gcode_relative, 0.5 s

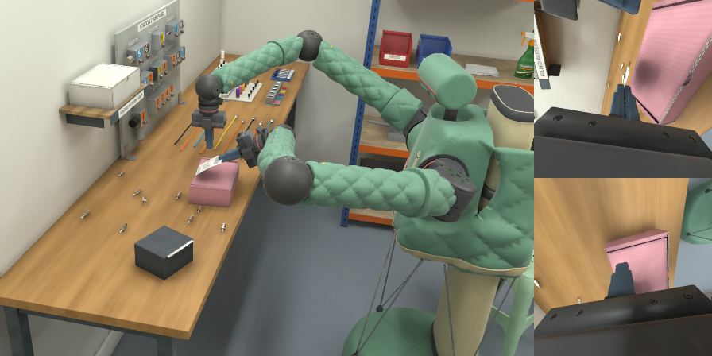R 828 -75 131, -4 0 -100, -100 -1 4, 0. L 757 48 147, 90 2 -44, -44 -1 -90, 0. Base. Camera 460 1754 990, 8 -88 -46, -99 -12 6

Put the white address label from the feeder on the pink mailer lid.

T1 G91 G1 X-0.3 Y-0.5 Z0.2 A0.0 B0.0 C0.0 S0.2
T2 G91 G1 X0.9 Y-39.6 Z-9.7 A0.0 B0.0 C0.4 S0.0
